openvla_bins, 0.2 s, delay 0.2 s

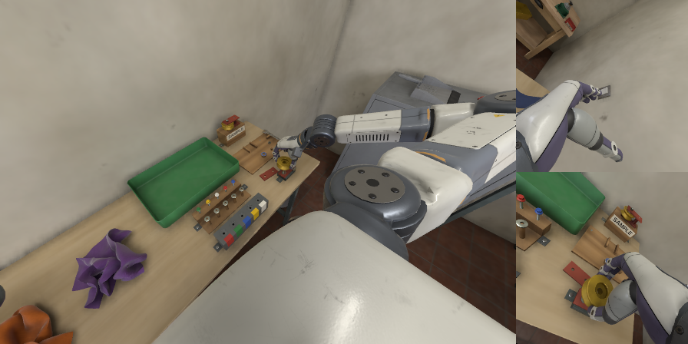R 103 -41 684, 0 63 77, -73 -53 43, 49, tips 14 12 124, 24 75 125, 6 75 126, -10 42 56, -22 41 51. L -633 114 -90, -85 -46 26, 53 -80 28, 96, tips 15 12 123, 21 -106 124, 4 -106 125, -13 -107 122, -28 -104 102. Base. Head -47 51. Camera 595, 0 -63 -77

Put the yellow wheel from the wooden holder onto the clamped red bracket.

128 128 128 128 128 128 91 128 128 128 128 128 128 128 128 128 128 128 128 128 128 128 128 128 128 128 128 128 255 128 128 128 128 128 128 128 128 128 128 128 128 128 128 128 128 128 128 128 128
